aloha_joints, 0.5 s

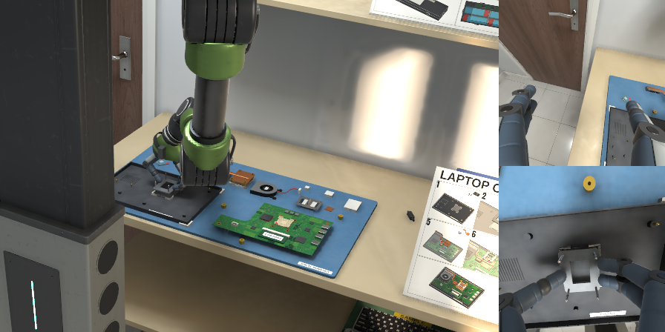R joints -32 13 75 36 -69 114, 474 90 877, 0 0 -100, 0 -100 0, 40, tips 0 -29 129, 12 28 131, -12 28 131. L joints 41 -13 129 56 -96 58, 463 370 1102, 71 15 -68, 18 -98 -2, 126, tips 0 75 145, 12 -74 147, -12 -74 147. Torso joints 768. Base. Camera -997 -737 1854, 82 33 -47, 41 -91 7
[0.723, -0.219, 2.260, 0.982, -1.673, 1.015, 1.00, 0.000, 0.075, 0.145, 0.012, -0.074, 0.147, -0.012, -0.074, 0.147, -0.550, 0.223, 1.306, 0.627, -1.197, 1.986, 0.31, 0.000, -0.029, 0.129, 0.012, 0.028, 0.131, -0.012, 0.028, 0.131, 0.768, 0.000, 0.000, 0.000]

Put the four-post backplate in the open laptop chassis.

[0.723, -0.219, 2.260, 0.982, -1.673, 1.015, 1.00, 0.000, 0.075, 0.145, 0.012, -0.074, 0.147, -0.012, -0.074, 0.147, -0.549, 0.225, 1.271, 0.638, -1.176, 1.957, 0.19, 0.000, -0.024, 0.128, 0.012, 0.024, 0.130, -0.012, 0.024, 0.130, 0.768, 0.000, 0.000, 0.000]
